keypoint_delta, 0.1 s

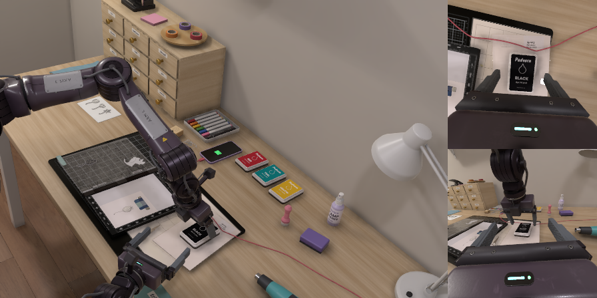R -54 971 895, 51 0 86, 86 0 -51, 110. L 29 1044 1044, 26 93 25, 69 0 -72, 95. Camera 1104, 6 60 80, 100 -9 0

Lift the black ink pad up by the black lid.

R500500500 L505520506500501500499500500
